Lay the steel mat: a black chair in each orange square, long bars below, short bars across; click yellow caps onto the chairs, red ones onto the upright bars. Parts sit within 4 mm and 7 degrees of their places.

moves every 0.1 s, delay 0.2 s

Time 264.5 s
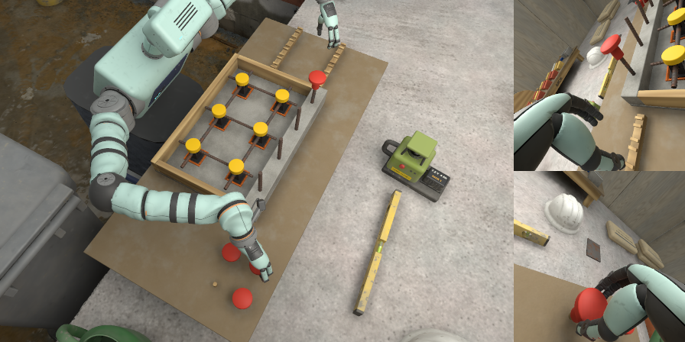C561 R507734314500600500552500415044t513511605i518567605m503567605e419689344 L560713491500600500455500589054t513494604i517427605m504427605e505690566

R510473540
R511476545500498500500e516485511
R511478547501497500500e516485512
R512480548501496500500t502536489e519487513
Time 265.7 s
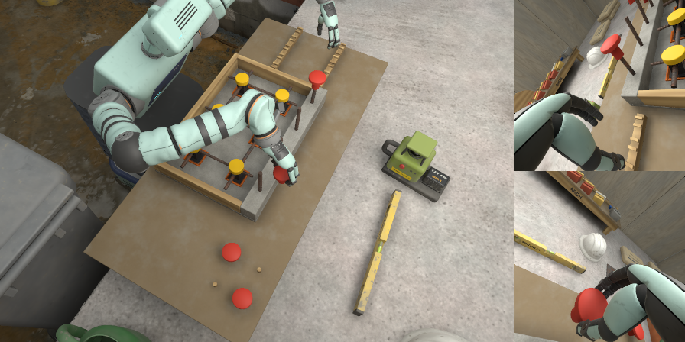C561 R523707371500600500566500424043t512511605i518567605m503567605e439670363 L560713491500600500455500589054t513494604i517427605m504427605e505689566

R512485548501495499500
R511486548501496499500
R510487548500497500500
R509488545500498500500
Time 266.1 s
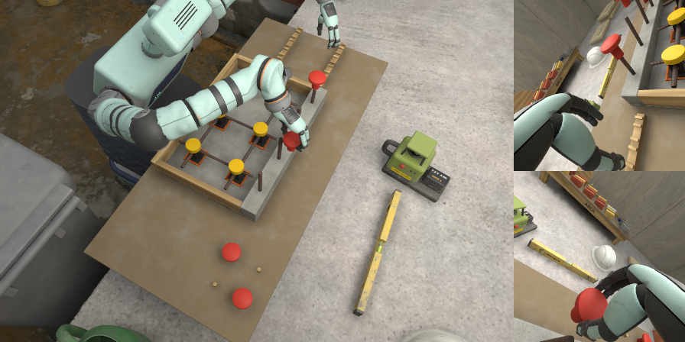C561 R530701393500600500571500430043t512511605i518567605m503567605e447666375 L560713491500600500455500589054t513494604i517427605m504427605e505689566

R508490541
R505494534
R503496526
R502498516
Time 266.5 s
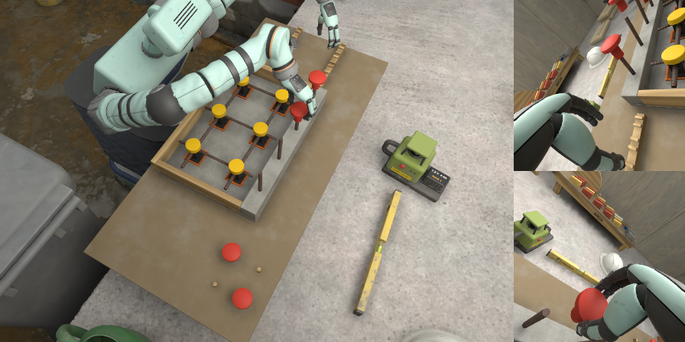C561 R534697412500600500573500431043t512511605i518567605m503567605e454664389 L560713491500600500455500589054t513494604i517427605m504427605e505689566

R500501509t501536489m502486496
R499501504
hold
hold
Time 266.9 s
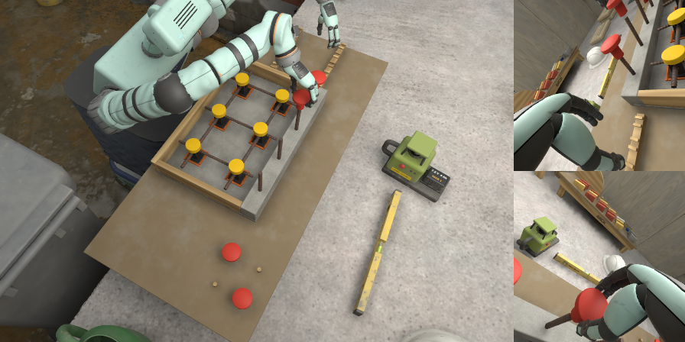C561 R535697419500600500573500431044t512511604i518567605m503567605e456664393 L560713491500600500455500589054t513494604i517427605m504427605e505689566

hold
Rt505536489
hold
R498498498
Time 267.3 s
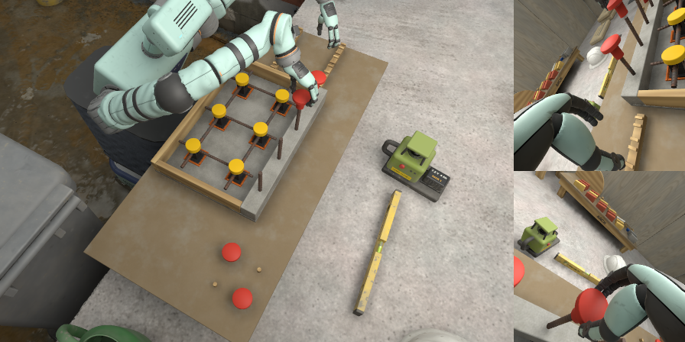C561 R535697419500600500573500431044t510511604i518567605m504567605e456664393 L560713491500600500455500589054t513494604i517427605m504427605e505689566

hold
hold
hold
R498501500501500499500t506536489m500486496
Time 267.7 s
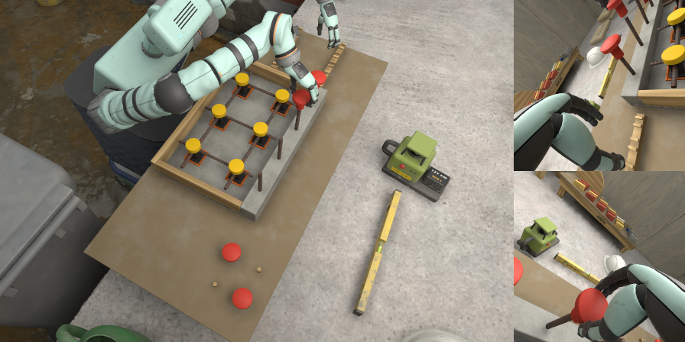C561 R535697419500600500573500431044t510511604i518567605m504567605e455664393 L560713491500600500455500589054t513494604i517427605m504427605e505689566

R497504501
R497508500501500499500
R498510499
R499513499
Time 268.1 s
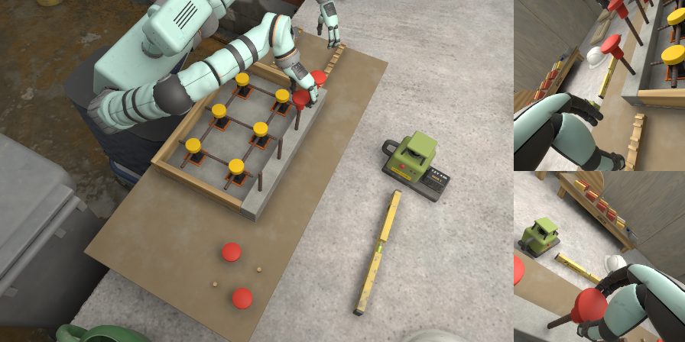C561 R535699419501600501573500431044t512511605i518567605m504567605e455664391 L560713491500600500455500589054t513494604i517427605m504427605e505689566

R499516500
R498517500
R498516500
R498514500
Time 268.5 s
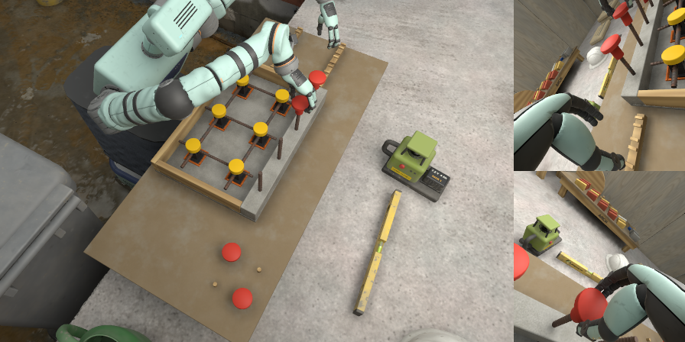C561 R535706419501600502573500431044t512511605i518567605m504567605e456666389 L560713491500600500455500589054t513494604i517427605m504427605e505689566

R499517500
R500516500
hold
R500509500
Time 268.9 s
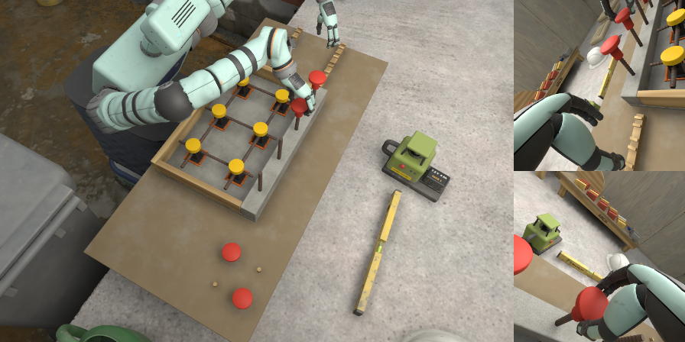C561 R535708419503600501573499431044t513511604i518568605m504567605e456667389 L559712491500600500455500589054t513494604i517427605m504427605e506689566

R499503500
R499498500
R499494500
R498494500
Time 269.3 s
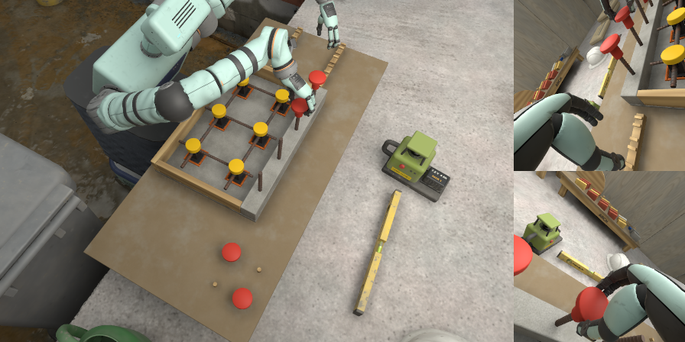C561 R535707419502600502573500431044t512511604i518567605m504567604e456667389 L560713491499600500455500589054t513494604i517427605m504427605e506690566

hold
hold
hold
R498496500t502528493i500482496m500490498
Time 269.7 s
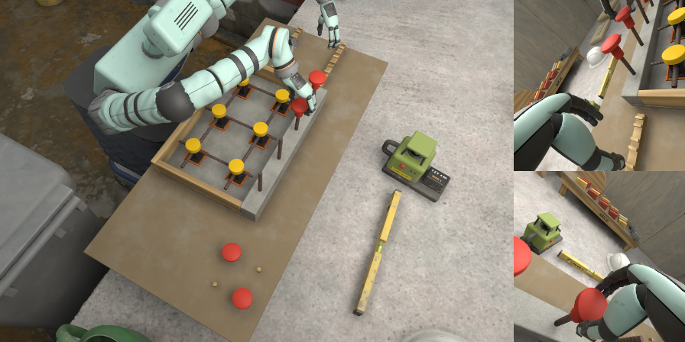C561 R535707419501600502573500431044t512511605i518567605m504567605e456666389 L560713491500600500455500589054t513494604i517427605m504427605e505690566

R498497500t501510499i500494499m500497499
Rt500499500i500501500m500501500
R498496500t500499500i499501500m500501500
R498493500t500498500i500501500m500502500
R498491500t500498500i500502500m500502500
R498487498t500494500i500505500m500505500
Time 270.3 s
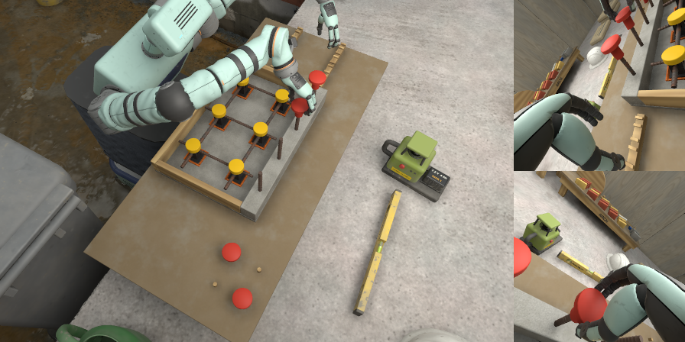C561 R535706419501600502573500431048t512509605i518569605m504568605e456666390 L560712491500600500455500589054t513494604i517427605m504427605e505689566

R497485496t500491499i500511500m500510500
R492488488t500491500i500511500m500511500
R487492480i500506500m500507500
R482497470t501498500
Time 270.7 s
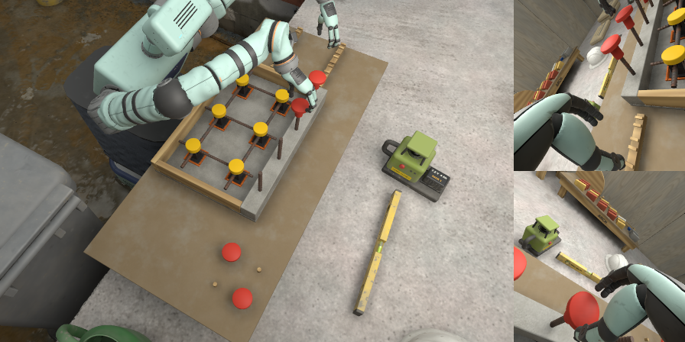C561 R534701418501600502573500431061t512502604i518576605m504575605e454664388 L560713491500600500455500589054t513494604i517427605m504427605e505689566

R479502463
R477506458
R476508456
R476510454
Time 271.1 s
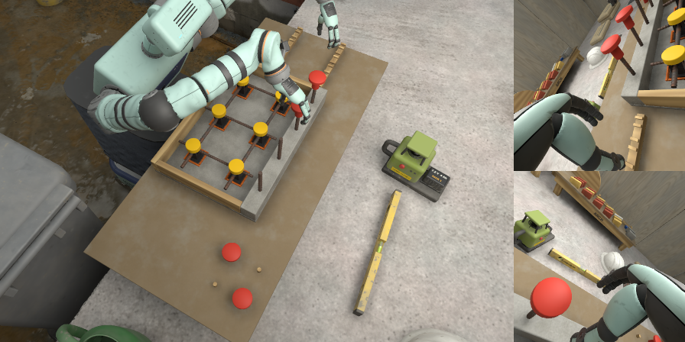C561 R527701403502600502573500432069t513499604i518580605m504580605e445664374 L560713491500600500455500589054t513494604i517427605m504427605e505689566

R476511454
R476513454
R477513454499500501500
R479513454
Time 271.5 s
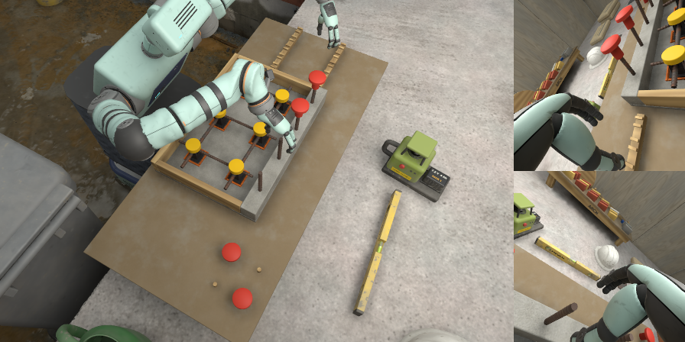C561 R517706383502600502573500432069t513499604i518580605m504580605e432670358 L560713491500600500455500589054t513494604i517427605m504427605e505689566

R480514453
R481515452
R482514452e476516485
R483514453e477514488
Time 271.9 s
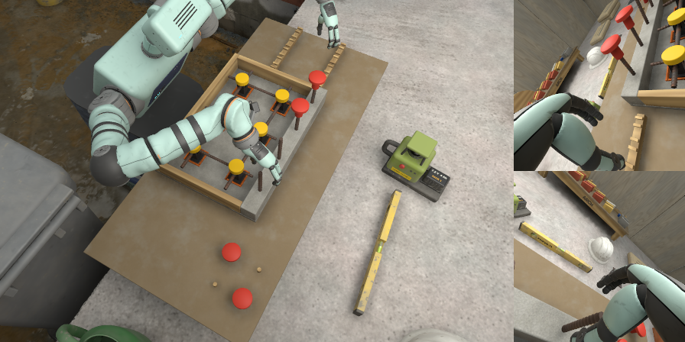C561 R508713362501600501573500432069t513499604i518580605m504580605e419678348 L560713491500600500455500589054t513494604i517427605m504427605e505689566

R485514453e481514490
R487514452
R488514451
R489513450
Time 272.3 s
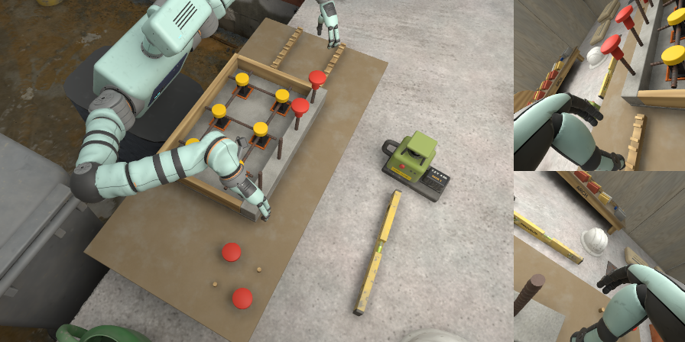C561 R501720341501600501573500432069t513499604i518580605m504580605e408684343 L560712491500600500455500589054t513494604i517427605m504427605e505689566

R491512450499500500500
R492512451
R493511451
R495511454
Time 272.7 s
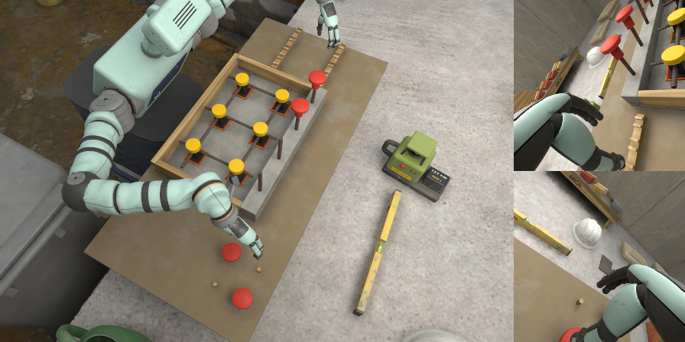C561 R497726318500600501573500432069t513499604i518580605m504580605e405689341 L560713491500600500455500589054t513494604i517427605m504427605e505689566

R496510459
R497509467
R499508475
R500506485499500500500e512503500
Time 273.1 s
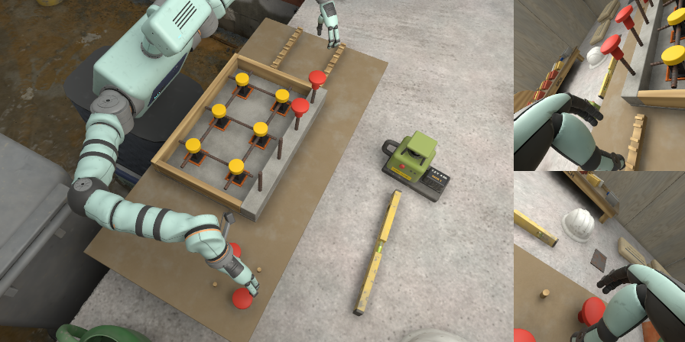C561 R495732299500600501573500432069t513499604i518580605m504580605e408693340 L560713491500600500455500589054t513494604i517427605m504427605e505689566

R499504493
R499501497
hold
hold
